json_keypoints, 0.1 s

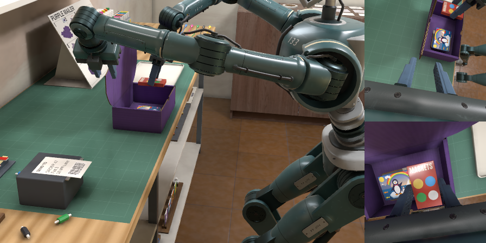R 545 -50 112, 27 0 -96, -1 -100 0, 49. L 624 199 206, -1 -61 -79, -100 -1 2, 35. Base. Camera 235 1382 615, 13 -90 -41, -99 -16 3
{"right": {"points": [512.6, -49.6, 228.0, 545.1, -15.3, 112.5, 544.6, -84.0, 112.4]}, "left": {"points": [625.1, 272.8, 301.0, 596.8, 199.0, 206.6, 652.0, 199.6, 205.8]}, "base": [0.0, 0.0, 0.000]}

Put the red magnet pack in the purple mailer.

{"right": {"points": [512.7, 18.3, 228.6, 545.6, 51.3, 113.3, 545.2, -14.0, 113.0]}, "left": {"points": [625.0, 272.9, 300.9, 596.8, 199.0, 206.6, 651.9, 199.6, 205.7]}, "base": [0.0, 0.1, 0.000]}
